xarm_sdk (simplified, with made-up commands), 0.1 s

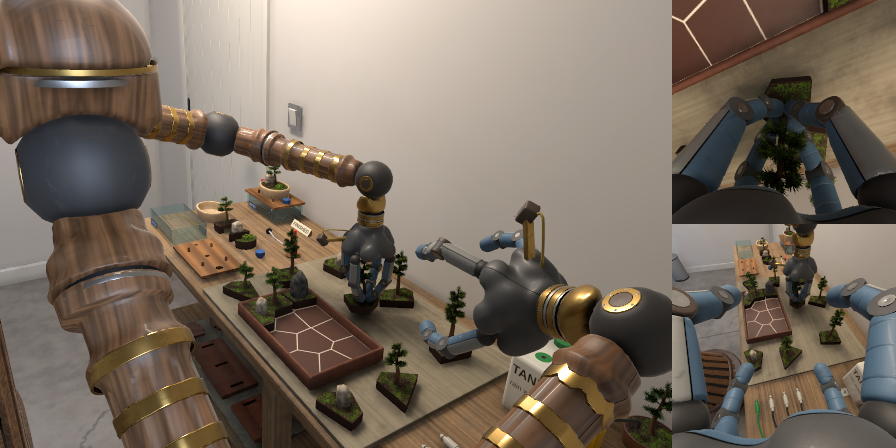R 533 -393 336, 23 91 -34, 62 -41 -67, 132, tips 0 -76 179, 75 0 179, 0 76 179, -75 0 179. L 700 7 77, 0 0 -100, -38 92 0, 7, tips 0 13 179, 14 0 179, 0 -13 179, -13 0 179. Base. Camera -12 -808 690, 56 74 -38, 81 -58 6
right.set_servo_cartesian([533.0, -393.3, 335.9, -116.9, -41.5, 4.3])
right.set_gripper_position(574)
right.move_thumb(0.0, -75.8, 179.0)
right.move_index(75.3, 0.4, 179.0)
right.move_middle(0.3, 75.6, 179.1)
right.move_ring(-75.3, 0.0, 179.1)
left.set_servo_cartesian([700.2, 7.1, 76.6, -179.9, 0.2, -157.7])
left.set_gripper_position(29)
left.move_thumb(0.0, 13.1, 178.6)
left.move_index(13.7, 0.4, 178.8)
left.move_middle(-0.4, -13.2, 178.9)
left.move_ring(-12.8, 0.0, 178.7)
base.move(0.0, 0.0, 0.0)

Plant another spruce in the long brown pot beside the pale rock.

right.set_servo_cartesian([532.8, -393.2, 336.0, -116.9, -41.6, 4.4])
right.set_gripper_position(576)
right.move_thumb(0.0, -76.0, 179.0)
right.move_index(75.7, 0.4, 179.0)
right.move_middle(0.3, 76.4, 179.0)
right.move_ring(-75.7, 0.0, 179.1)
left.set_servo_cartesian([699.7, 7.9, 92.5, -180.1, 0.1, -157.7])
left.set_gripper_position(0)
left.move_thumb(0.0, 6.6, 175.0)
left.move_index(2.2, 0.4, 172.3)
left.move_middle(0.1, -2.2, 172.4)
left.move_ring(-2.2, 0.0, 172.2)
base.move(-0.2, 0.2, 0.0)
